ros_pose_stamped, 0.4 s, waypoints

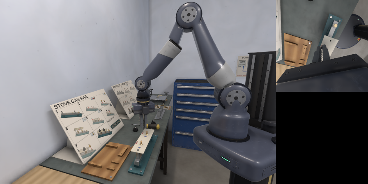R 360 -238 118, 0 0 -100, -100 7 0, 7. Base. Camera 631 390 438, -36 -91 -20, -93 37 -2
pose: {position: {x: 0.3599, y: -0.2384, z: 0.1185}, orientation: {x: -0.681, y: 0.732, z: -0.001, w: 0.001}}
gripper: {position: 0.0074}
base: {forward: 0.0000, left: 0.0000, turn_left: 0.000}

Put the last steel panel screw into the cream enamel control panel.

pose: {position: {x: 0.3258, y: -0.2421, z: 0.1158}, orientation: {x: -0.870, y: 0.493, z: -0.001, w: -0.002}}
gripper: {position: 0.0004}
base: {forward: 0.0000, left: -0.0002, turn_left: 0.000}
